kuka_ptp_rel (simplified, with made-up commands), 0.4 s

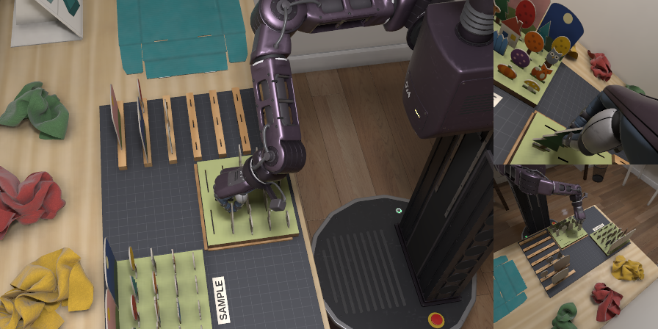R joints 100 -2 -117 93 61 -76 115, 504 97 115, 1 -1 -100, 98 -20 1, 0, tips 12 32 105, 15 42 105, 6 37 58, -8 35 51, -18 34 46. Torso joints 656. Base. Camera 571 720 1206, -9 -55 -83, -99 16 0

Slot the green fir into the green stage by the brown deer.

PTP_REL {A1 -0.76, A2 -0.20, A3 -0.36, A4 -0.40, A5 -0.67, A6 0.21, A7 0.27}
SET_thumb({thumb_x -1.1, thumb_y -10.5, thumb_z 2.8})
SET_index({index_x -0.8, index_y 6.8, index_z 2.2})
